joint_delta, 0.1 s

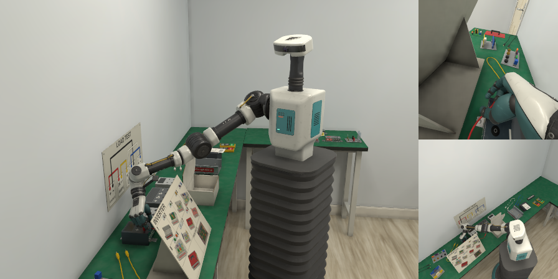R joints 49 28 26 66 -75 -50, 537 -369 80, -16 45 -88, 92 38 2, 8, tips 15 30 125, 16 64 125, 6 43 74, -10 39 66, -22 40 59. Torso joints 452. Base. Camera 1516 750 920, -74 -60 -30, -62 78 -1

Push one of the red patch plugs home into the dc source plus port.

R448515601519468568501t500500500i500500500m498502505r500500504l500500500 B500500500
